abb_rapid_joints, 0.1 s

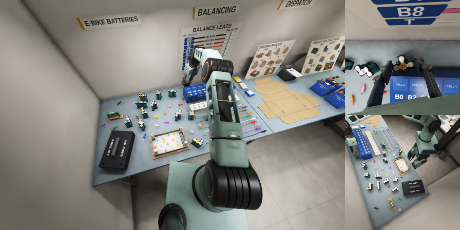R joints -2 72 8 41 0 54 -33, 775 104 106, 21 15 -97, 59 -81 0, 60. Torso joints 449. Base. Camera -9 142 753, 56 6 -83, 10 -99 0
MoveAbsJ [-2.3,72.3,8.0,40.8,0.3,54.3,-32.6], vmax, fine, tool0;
g_MoveTo 60.2;
Set_torso [448.6];
Set_base [0.0,0.0,0.0];

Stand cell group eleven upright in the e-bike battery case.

MoveAbsJ [-2.3,71.4,8.1,41.3,0.3,54.6,-32.5], vmax, fine, tool0;
g_MoveTo 48.7;
